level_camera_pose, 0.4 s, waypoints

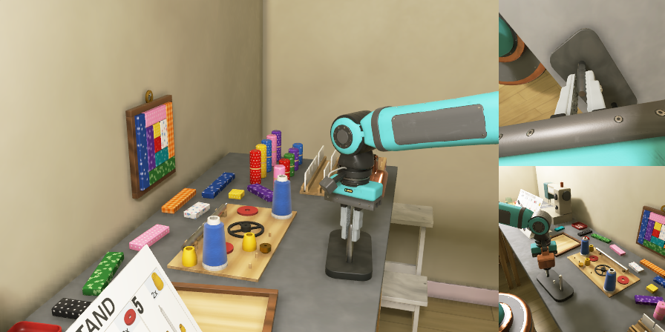R 215 486 1023, 0 100 0, -82 0 57, 13. Base. Camera 572, 0 31 95, 100 0 0
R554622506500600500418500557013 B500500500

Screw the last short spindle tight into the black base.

R554622506500600500504500600000
